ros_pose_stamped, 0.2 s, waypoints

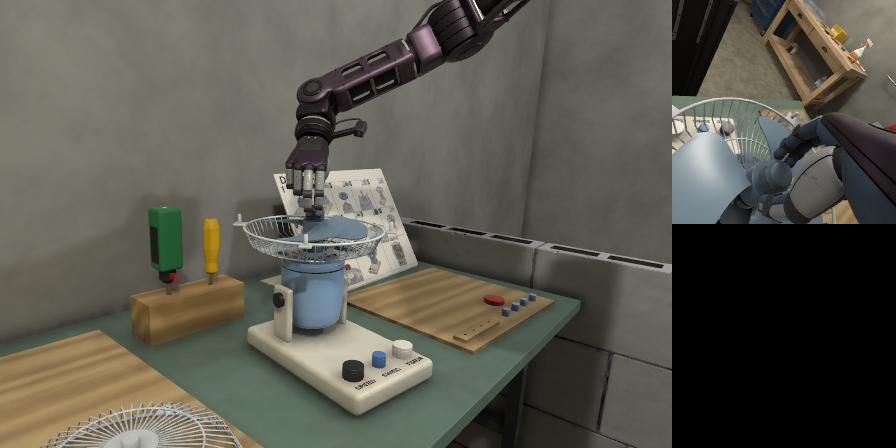R 444 -191 242, -2 1 -100, -36 93 2, 35, tips 13 15 104, 20 63 105, 5 63 105, -8 34 55, -18 32 50. Base. Camera 92 446 363, 43 -88 -20, -89 -45 4
pose: {position: {x: 0.4444, y: -0.1914, z: 0.2419}, orientation: {x: 0.185, y: -0.983, z: -0.008, w: 0.008}}
gripper: {position: 0.0351}
thumb: {thumb_x: 0.0126, thumb_y: 0.0153, thumb_z: 0.1045}
index: {index_x: 0.0203, index_y: 0.0627, index_z: 0.1052}
middle: {middle_x: 0.0054, middle_y: 0.0633, middle_z: 0.1050}
ring: {ring_x: -0.0079, ring_y: 0.0338, ring_z: 0.0549}
little: {little_x: -0.0176, little_y: 0.0325, little_z: 0.0499}
base: {forward: 0.0000, left: 0.0000, turn_left: 0.000}

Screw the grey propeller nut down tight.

pose: {position: {x: 0.4441, y: -0.1918, z: 0.2420}, orientation: {x: 0.183, y: -0.983, z: -0.008, w: 0.007}}
gripper: {position: 0.0261}
thumb: {thumb_x: 0.0126, thumb_y: 0.0203, thumb_z: 0.1045}
index: {index_x: 0.0203, index_y: 0.0577, index_z: 0.1052}
middle: {middle_x: 0.0054, middle_y: 0.0583, middle_z: 0.1050}
ring: {ring_x: -0.0080, ring_y: 0.0339, ring_z: 0.0550}
little: {little_x: -0.0174, little_y: 0.0324, little_z: 0.0499}
base: {forward: -0.0008, left: -0.0004, turn_left: -0.001}
